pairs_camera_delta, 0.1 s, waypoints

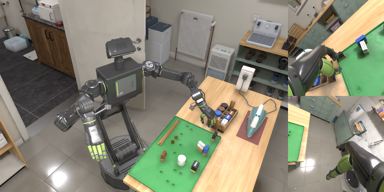R -214 255 1108, 0 77 64, 42 58 -70, 96, tips 15 -12 123, 21 106 124, 4 106 125, -13 107 122, -28 104 102. L 419 186 1534, 3 75 66, -82 -36 45, 31, tips 15 -24 124, 23 -70 125, 7 -70 126, -10 -41 66, -21 -39 59. Base. Camera 1256, 0 -77 -64

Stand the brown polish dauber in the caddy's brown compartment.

R: position x=+0 y=+0 z=+0 rotation rx=+0.0 ry=+0.0 rz=-0.1 thumb thumb_x=+0 thumb_y=+0 thumb_z=+0 | L: position x=-65 y=+32 z=-29 rotation rx=+0.1 ry=-1.1 rz=-0.2 grip=-1 thumb thumb_x=+0 thumb_y=+0 thumb_z=+0 index index_x=+0 index_y=+0 index_z=+0 middle middle_x=+0 middle_y=+0 middle_z=+0 ring ring_x=+0 ring_y=+0 ring_z=+0 little little_x=+0 little_y=+0 little_z=+0 | base forward=+0 left=+0 turn_left=+0.0
